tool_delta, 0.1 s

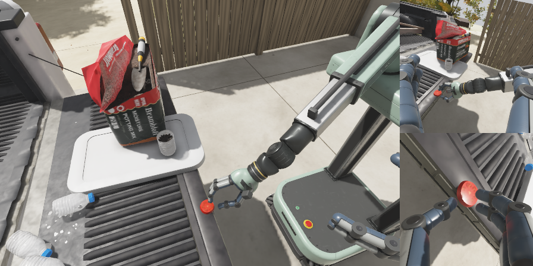R 25 658 317, -73 64 -23, -68 -65 34, 26, tips 0 -22 146, 12 21 147, -12 21 147. L 238 300 153, -58 7 81, 80 -15 58, 126, tips 0 75 145, 12 -74 147, -12 -74 147. Camera 684, -3 73 68, 100 5 0

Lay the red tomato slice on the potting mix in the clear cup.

R494491507500500474501t500500500i500500500m500500500 L500500500
